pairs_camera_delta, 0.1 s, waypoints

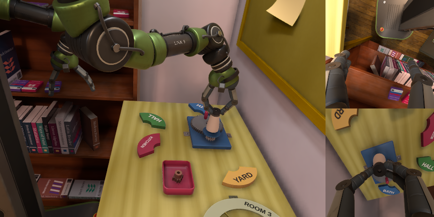R 178 4 801, -8 85 52, -98 -17 12, 21, tips 0 -21 144, 12 17 145, -12 17 146. L -339 -71 901, 2 84 54, -96 17 -23, 126, tips 0 75 145, 12 -74 147, -12 -74 147. Camera 1339, 7 -85 -51

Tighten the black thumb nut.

R: position x=+0 y=-1 z=-1 rotation rx=-3.1 ry=+32.6 rz=+19.0 grip=-14 thumb thumb_x=+0 thumb_y=+22 thumb_z=-10 index index_x=+0 index_y=-12 index_z=-4 middle middle_x=+0 middle_y=-15 middle_z=-6 | L: position x=-1 y=+0 z=+0 rotation rx=+0.1 ry=-0.5 rz=-0.3
